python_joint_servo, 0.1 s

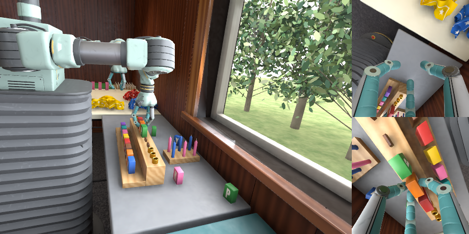R joints 95 18 -105 107 -116 90 125, 439 -31 115, 0 0 -100, -45 89 0, 20, tips 0 -12 146, 25 14 149, -11 7 146. L joints 104 78 -97 122 -122 115 63, 364 398 203, 0 0 -100, 54 84 0, 49, tips 0 33 146, 28 -17 147, -28 -17 147. Torso joints 332. Base. Camera 230 -884 427, 37 88 -29, 93 -36 11
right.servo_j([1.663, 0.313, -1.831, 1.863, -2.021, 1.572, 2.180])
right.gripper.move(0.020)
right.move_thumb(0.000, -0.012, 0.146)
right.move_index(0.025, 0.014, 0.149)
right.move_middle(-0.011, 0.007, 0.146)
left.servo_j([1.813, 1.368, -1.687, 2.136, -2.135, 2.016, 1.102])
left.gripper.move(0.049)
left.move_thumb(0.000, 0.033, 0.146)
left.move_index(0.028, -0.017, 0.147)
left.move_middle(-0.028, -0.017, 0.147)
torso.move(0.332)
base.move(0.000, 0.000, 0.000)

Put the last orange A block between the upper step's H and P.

right.servo_j([1.662, 0.313, -1.832, 1.862, -2.022, 1.571, 2.181])
right.gripper.move(0.029)
right.move_thumb(0.000, -0.016, 0.145)
right.move_index(0.030, 0.017, 0.149)
right.move_middle(-0.015, 0.009, 0.146)
left.gripper.move(0.050)
